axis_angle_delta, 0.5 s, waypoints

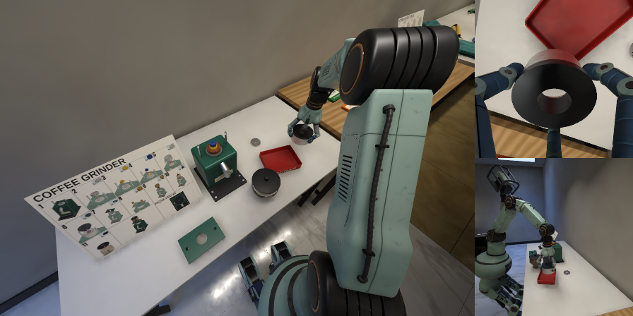R 443 -288 899, -1 0 -100, 98 19 -1, 77, tips 0 -47 146, 39 23 147, -40 23 146. Base. Head -22 53. Camera 44 182 1452, 55 -22 -80, -37 -93 0

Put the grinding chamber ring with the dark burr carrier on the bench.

position: -0.9 -9.4 -8.2; rotation: -0.78 -0.26 -0.56 0.9; gripper: 6.2; thumb: 0.0 2.3 -0.5; index: -2.8 -1.7 -0.9; middle: 2.8 -1.7 -0.9
base: 0.0 0.0 0.0
